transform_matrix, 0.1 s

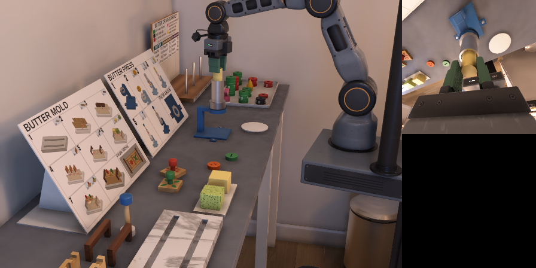R 529 31 1125, 1 0 -100, -13 -99 0, 29. Base. Camera -128 1602 1538, 39 -85 -36, -91 -42 0
matrix: 0.992 -0.127 0.005 0.529 -0.127 -0.992 -0.002 0.031 0.005 0.001 -1.000 1.125; gripper: 0.029
base: 0.000 0.000 0.000

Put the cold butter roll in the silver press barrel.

matrix: 0.992 -0.127 0.005 0.529 -0.127 -0.992 -0.002 0.031 0.005 0.001 -1.000 1.108
